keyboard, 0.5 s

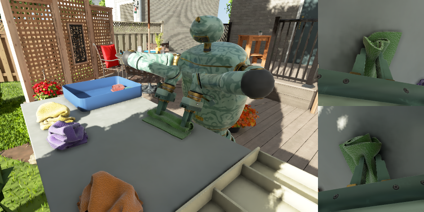R 8 405 865, -31 92 -25, 66 40 64, 20. L 123 407 742, -30 92 -26, -68 -40 -62, 21. Base. Camera 1232, 0 39 92, 100 -1 0

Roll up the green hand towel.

R> a2 r2 s2 x11 L> a1 r1 s1 x12
